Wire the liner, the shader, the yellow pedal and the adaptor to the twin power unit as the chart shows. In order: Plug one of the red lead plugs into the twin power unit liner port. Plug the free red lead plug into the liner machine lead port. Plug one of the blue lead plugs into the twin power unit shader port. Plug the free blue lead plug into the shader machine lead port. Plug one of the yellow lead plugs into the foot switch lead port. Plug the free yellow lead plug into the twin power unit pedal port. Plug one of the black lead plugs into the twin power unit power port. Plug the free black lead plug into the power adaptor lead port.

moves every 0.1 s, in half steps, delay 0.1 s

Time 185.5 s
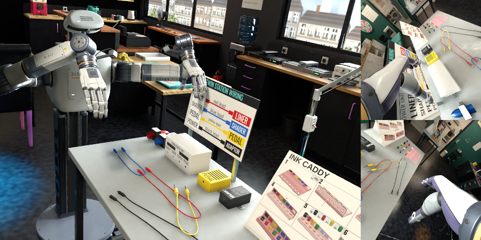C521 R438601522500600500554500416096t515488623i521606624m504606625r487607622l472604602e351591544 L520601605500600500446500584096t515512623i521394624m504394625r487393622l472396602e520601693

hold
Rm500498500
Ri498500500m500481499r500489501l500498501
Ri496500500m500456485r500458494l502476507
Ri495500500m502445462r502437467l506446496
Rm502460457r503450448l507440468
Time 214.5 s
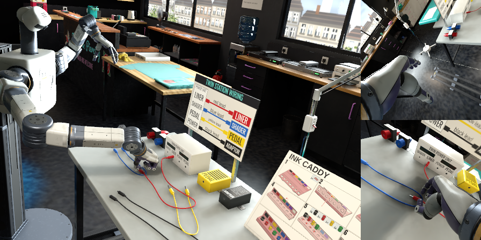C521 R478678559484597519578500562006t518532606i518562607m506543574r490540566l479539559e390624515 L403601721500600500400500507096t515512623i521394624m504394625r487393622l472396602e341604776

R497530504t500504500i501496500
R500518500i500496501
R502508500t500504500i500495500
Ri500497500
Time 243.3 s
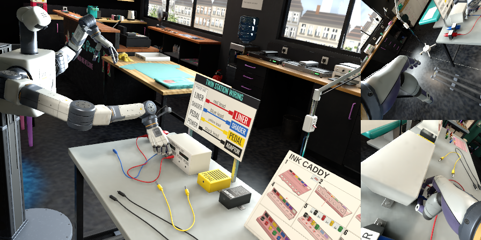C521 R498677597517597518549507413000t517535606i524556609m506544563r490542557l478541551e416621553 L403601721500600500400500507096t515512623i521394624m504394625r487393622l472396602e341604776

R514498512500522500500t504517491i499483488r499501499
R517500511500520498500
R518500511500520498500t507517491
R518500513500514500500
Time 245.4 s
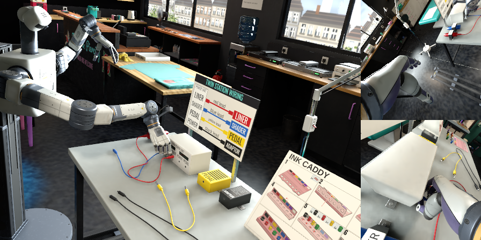C521 R500677598517597518551507414000t516536606i519556609m506545563r490543556l478542551e417621555 L404602721500600500400500507096t515512623i521394624m504394625r487393622l472396602e341603776

R496500497t502509496i501491495
Rt499500500i500499500
R496498497t500498500i500502500
R496494497t500496501i500504500
R491476492t500493499i499509499m500499503r500499502l500499501
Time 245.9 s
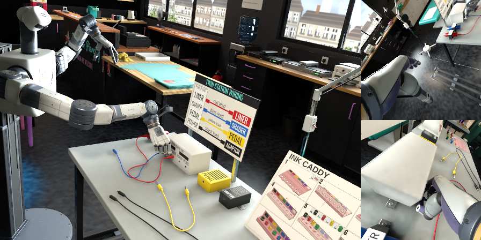C521 R500676598517597518551507414002t515534607i519557609m506545563r490543556l478542551e417621555 L404601721500600500400500507096t515512623i521394624m504394625r487393622l472396602e341603776

R485458490500498500500t501494500m500499507r501497503l501497503
R473454490498488500500t502498500i499505499m500498507r500498506l500499504
R465466490498474500500m500499507r500499504l501499503
R459484491500466500500t501501500r500500503l500501504e474490435
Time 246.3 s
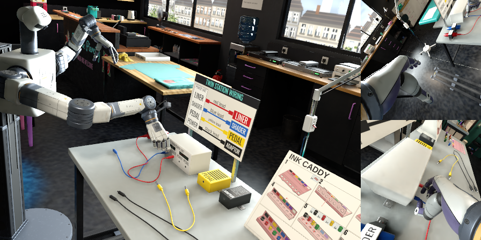C521 R496669596516597518556506417011t517528607i518565608m506543570r490540561l478540554e415618547 L404601721500600500400500507096t515512623i521394624m504394625r487393622l472396602e341604776

R459494493500460498500i500499500m500500503r500500502e474490437
R460500496500460498500r500500502l500500503
R460500498500460500500r500500502
R460500498500460500500r500500502
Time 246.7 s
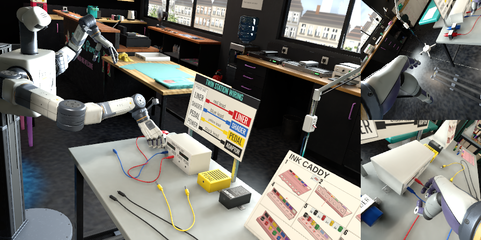C521 R487667595512597522576506435010t517529606i518565608m506543574r490540563l478540558e409617535 L403601721500600500400500507096t515512623i521394624m504394625r487393622l472396602e341604776

R460500496498458498500r500500502
R460500496500458498500l501499501
R460500496500460500500
R460502496500460500500e466492458
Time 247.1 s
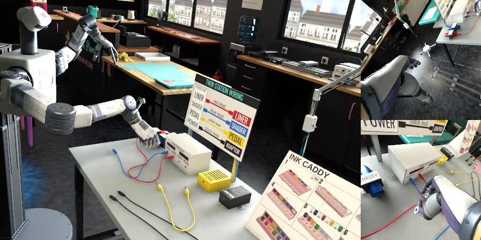C521 R479667595506597524592504460010t517529606i518565608m506543574r490540566l479539559e402617525 L403601721500600500400500507096t515512623i521394624m504394625r487393622l472396602e341604776

R460502498500460498500
R458500497500458498500
R458500495500458498500
R460500496500460498500
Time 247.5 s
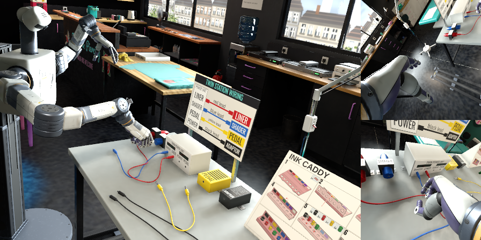C521 R470668594500597524599503488010t517529606i518565608m506543574r490540566l479539560e394616517 L403601721500600500400500507096t515512623i521394624m504394625r487393622l472396602e341604776

R460502496502460500500
R460502498502460500500
R460500498502460498500
R460500498500458498500
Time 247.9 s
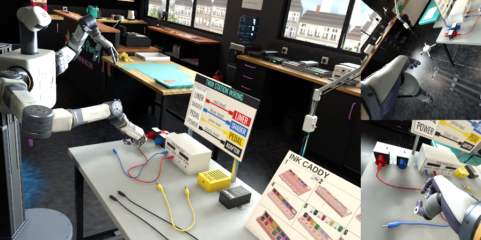C521 R463668594495597524599502513010t517529606i518565608m506543574r490540566l479539560e389616513 L404601721500600500400500507096t515512623i521394624m504394625r487393622l472396602e341604776

R460500496500458498500
R462500498500462498500e477490482
R464500498502464500500
R470500497500470500500
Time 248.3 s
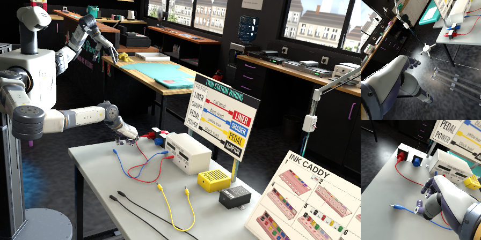C521 R453668593489597522590500543010t517529606i518565608m506543574r490540566l479539560e383614508 L404601721500600500400500507096t515512623i521394624m504394625r487393622l472396602e341604776

R478500498500476500500
R486500500500486500500
R496500499
hold
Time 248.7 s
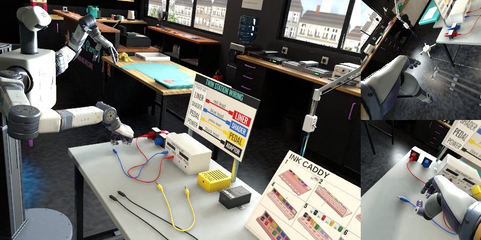C521 R449668593486597520583500555010t517529606i518565608m506543574r490540566l479539560e382614507 L403601721500600500400500507096t515512623i521394624m504394625r487393622l472396602e341604776

hold
hold
R490516511500498500500
R480530523500494500500
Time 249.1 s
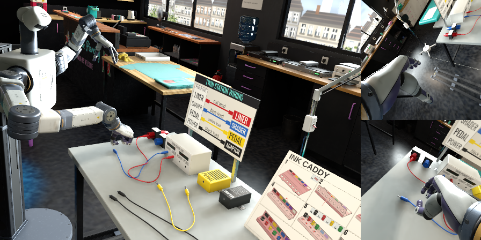C521 R449669593486597520583500556010t517529606i518565608m506543574r490540566l479539560e382615507 L403601721500600500400500507096t515512623i521394624m504394625r487393622l472396602e341604776

R473542532500492500500
R473542532502494500500
R478542525502496500500
R485536516
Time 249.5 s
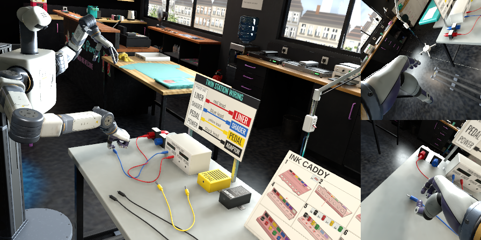C521 R444677599485597521581500559010t517529606i518565608m506543574r490540566l479539560e383619509 L404601721500600500400500507096t515512623i521394624m504394625r487393622l472396602e341604776

R493532507
R498528502t500505500i500495500
R500520500
Ri500495500
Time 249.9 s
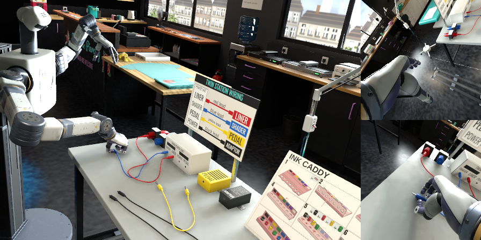C521 R443683600485597521580500559005t517532607i518561608m507543574r490540566l479539560e383621510 L404601721500600500400500507096t515512623i521394624m504394625r487393622l472396602e341604776

Rt500502500i500495500
Ri501495500
Rt500499500i500499500
Rt501501498i501497497l500500499
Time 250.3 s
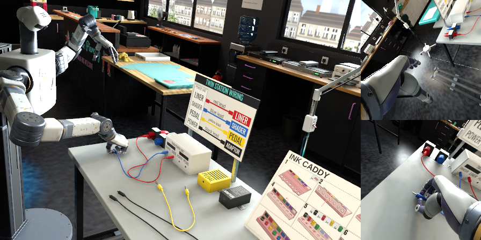C521 R443683600485597521580500559002t517533607i518558609m507543574r490540566l479539560e383622510 L403601721500600500400500507096t515512623i521394624m504394625r487393622l472396602e341604776

Rt501506497i501494496m500500497r500500497l500500498
Rt501509495i502491495l501500497
Rm500500497r500500497
Rt501509496i502491496m500500497r500500497l501501497
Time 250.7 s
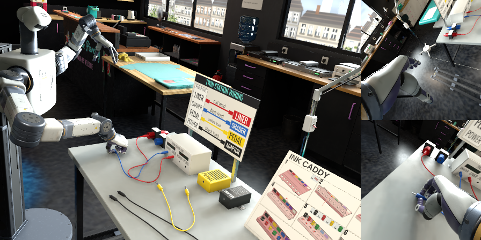C521 R443683600485597521581500559000t518535605i519556607m507543571r490540563l479539557e383622510 L403601721500600500400500507096t515512623i521394624m504394625r487393622l472396602e341604776

Ri501491496m500500497r500500497
Rm500500497r500500497l500500498
Rt501509496m500500497r500501497l500500498
R500494500500504500500
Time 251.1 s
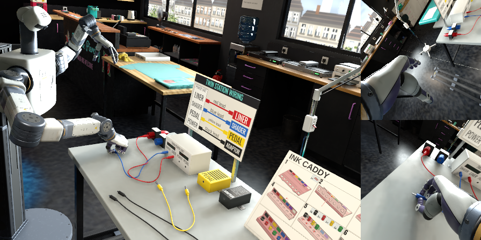C521 R443683600485597521581500559000t518535605i519556608m507543567r490540559l479540554e383622510 L403601721500600500400500507096t515512623i521394624m504394625r487393622l472396602e341604776

R500482500500510500500m500500497r500501498l500501498e500486498
R504472501498520500500
R508468503498528502500
R513472506500534502500m500501499r499501499l500501499
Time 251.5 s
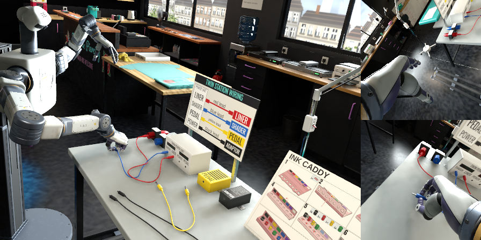C521 R444678601487597521587501549000t517535605i519556608m507543564r490541557l479540552e384619509 L403601721500600500400500507096t515512623i521394624m504394625r487393622l472396602e341603776

R518480511499536504500
R522486512499538504500
R524486514499538504500m500501499r500501499
R526484512500540502500
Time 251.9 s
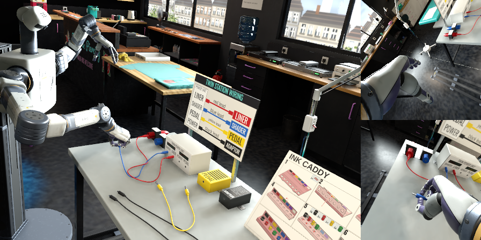C521 R448675603491597524597503524000t517535605i519556608m507544563r490542557l478541551e388621512 L404601721500600500400500507096t515512623i521394624m504394625r487393622l472396602e341604776

R524486514500540502500
R524486514500538502500
R524486512498538502500e535500532
R524486512498540502500e537496534
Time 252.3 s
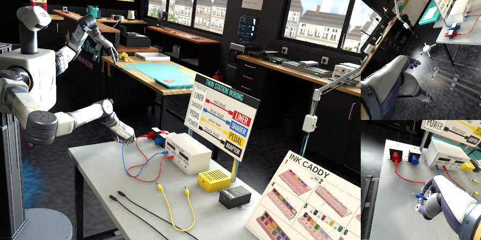C521 R453672605496597526600505497000t517535605i519556608m507545562r490542556l478541551e394622518 L403601721500600500400500507096t515512623i521394624m504394625r487393622l472396602e341604776

R524488514499540504500e538496539
R524490514499538504500
R524494512500538502500
R524498512500538502500
